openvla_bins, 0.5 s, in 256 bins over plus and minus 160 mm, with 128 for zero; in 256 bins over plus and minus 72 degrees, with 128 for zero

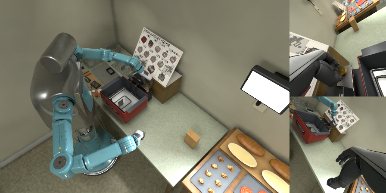R -43 259 1078, 1 62 79, 49 -69 54, 58, tips 15 10 124, 21 84 125, 4 83 125. L 22 -94 1541, 1 62 78, -97 -20 16, 4, tips 11 -36 122, 20 -64 125, 5 -46 120. Base. Camera 2139, -1 -62 -78

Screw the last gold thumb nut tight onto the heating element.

128 128 128 128 128 128 156 128 128 128 128 128 128 128 128 128 129 129 128 128 147 151 0 129 121 122 127 134 124 128 133 126 128 128 128
